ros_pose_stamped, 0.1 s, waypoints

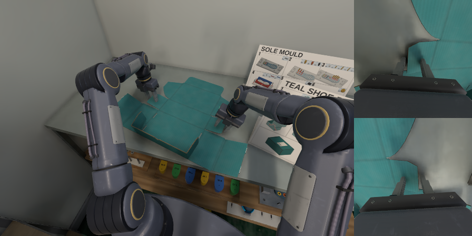R 538 9 21, 3 21 -98, -11 -97 -21, 40. L 579 401 21, -2 -21 -98, -11 -97 21, 40. Base. Head 23 50. Camera 44 31 630, 59 25 -77, 39 -92 0
right_pose: {position: {x: 0.5379, y: 0.0095, z: 0.0205}, orientation: {x: -0.993, y: 0.056, z: -0.008, w: 0.104}}
right_gripper: {position: 0.0403}
left_pose: {position: {x: 0.5794, y: 0.4011, z: 0.0215}, orientation: {x: 0.993, y: -0.054, z: -0.005, w: 0.104}}
left_gripper: {position: 0.0403}
base: {forward: 0.0000, left: 0.0000, turn_left: 0.000}
head: {pan: 0.397, tilt: 0.881}

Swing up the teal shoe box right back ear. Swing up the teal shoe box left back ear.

right_pose: {position: {x: 0.5385, y: 0.0189, z: 0.0208}, orientation: {x: -0.993, y: 0.056, z: -0.008, w: 0.104}}
left_pose: {position: {x: 0.5793, y: 0.3918, z: 0.0223}, orientation: {x: 0.993, y: -0.054, z: -0.005, w: 0.104}}
base: {forward: 0.0003, left: 0.0003, turn_left: 0.000}
head: {pan: 0.386, tilt: 0.867}
